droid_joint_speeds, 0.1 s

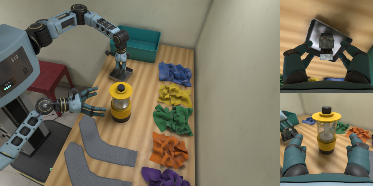R joints 50 31 -72 126 5 -50 144, 468 94 165, 68 69 -26, 71 -70 0, 112, tips 19 -66 131, 19 66 131, -19 66 131, -19 -66 131. L joints 97 87 -100 105 89 -86 -51, 414 442 65, 0 0 -100, -35 94 0, 69, tips 19 43 131, 19 -43 131, -19 -42 131, -19 42 131. Torso joints 620. Base. Camera 796 -346 847, -19 63 -75, 92 38 8

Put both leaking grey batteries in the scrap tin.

[0.00, 0.00, 0.00, 0.00, 0.00, 0.00, 0.00, 0.00, 0.000, 0.000, 0.000, 0.000, 0.000, 0.000, 0.000, 0.000, 0.000, 0.000, 0.000, 0.000, 0.15, 0.07, 0.19, 0.09, 0.09, -0.33, 0.02, 0.38, 0.000, 0.000, 0.000, 0.000, 0.000, 0.000, 0.000, 0.000, 0.000, 0.000, 0.000, 0.000, 0.000, 0.000, 0.000, 0.00]
